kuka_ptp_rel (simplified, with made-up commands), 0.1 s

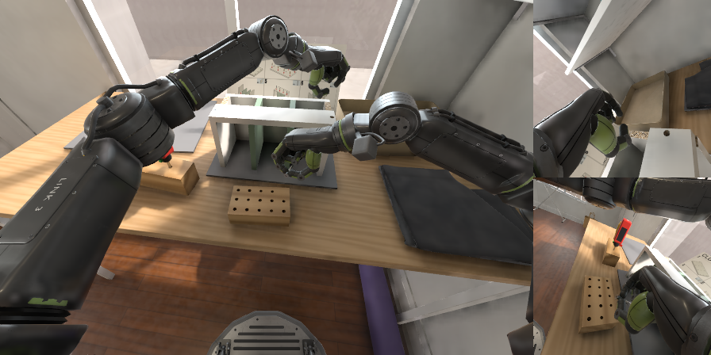R joints 79 50 -68 119 95 -53 11, 409 -45 131, -7 32 -95, 51 83 24, 0, tips 18 37 106, 19 53 108, 6 44 64, -10 42 58, -21 41 52. L joints 96 0 -76 50 105 -43 -20, 623 -172 226, 19 -41 -89, -40 80 -45, 7, tips 18 -31 106, 18 -63 108, 6 -44 74, -9 -40 66, -21 -39 59. Torso joints 285. Base. Head 0 47. Camera 102 -2 453, 68 0 -74, 0 -100 0

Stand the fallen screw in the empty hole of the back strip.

R: PTP_REL {A1 -0.32, A2 2.14, A3 0.75, A4 -0.30, A5 1.01, A6 3.24, A7 3.16}
L: PTP_REL {A1 0.04, A2 -0.01, A3 0.03, A4 -0.04, A5 0.03, A6 -0.05, A7 -0.02}
